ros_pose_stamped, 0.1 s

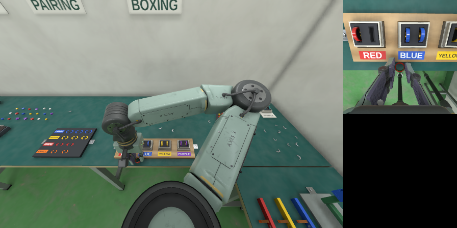R 448 144 32, 0 0 -100, 0 -100 0, 23. Base. Head 0 45. Camera 237 0 505, 71 0 -71, 0 -100 0
pose: {position: {x: 0.4483, y: 0.1443, z: 0.0316}, orientation: {x: 1.000, y: -0.001, z: 0.000, w: 0.001}}
gripper: {position: 0.0233}
base: {forward: 0.0000, left: 0.0000, turn_left: 0.000}
head: {pan: -0.002, tilt: 0.785}

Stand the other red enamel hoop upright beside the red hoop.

pose: {position: {x: 0.4533, y: 0.1443, z: 0.0336}, orientation: {x: 1.000, y: -0.001, z: 0.001, w: 0.001}}
gripper: {position: 0.0213}
base: {forward: -0.0001, left: 0.0000, turn_left: 0.000}
